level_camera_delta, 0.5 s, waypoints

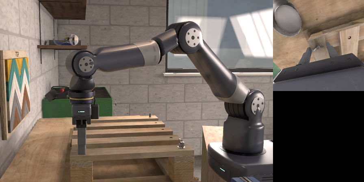R -146 255 815, -1 100 0, -17 -1 99, 53. Base. Camera 403, 0 13 99, 100 -1 0

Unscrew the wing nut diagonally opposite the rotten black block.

R498501500500500500475 B500500500
